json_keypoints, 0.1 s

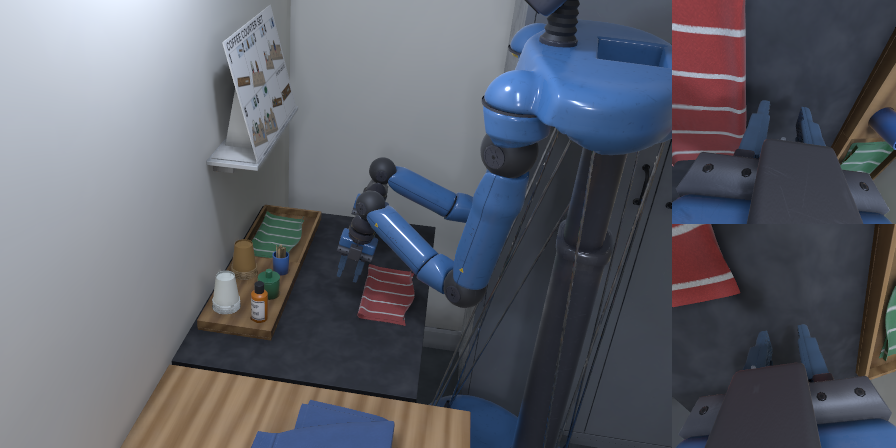R 475 -146 69, 21 2 -98, 97 14 21, 34. L 449 57 67, 21 0 -98, 97 13 21, 35. Base. Camera 7 1572 1101, 27 -83 -49, -94 -33 4
{"right": {"points": [450.2, -148.5, 186.5, 449.4, -149.2, 63.6, 501.2, -141.8, 74.9]}, "left": {"points": [423.5, 57.3, 184.3, 475.3, 60.6, 72.7, 422.5, 53.5, 61.3]}, "base": [0.0, 0.0, 0.000]}

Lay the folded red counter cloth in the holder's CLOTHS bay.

{"right": {"points": [425.6, -109.2, 177.6, 414.2, -110.8, 55.2, 466.9, -103.6, 61.9]}, "left": {"points": [399.8, 94.0, 174.5, 441.9, 98.3, 58.9, 388.3, 90.8, 52.0]}, "base": [-0.1, 0.0, 0.000]}
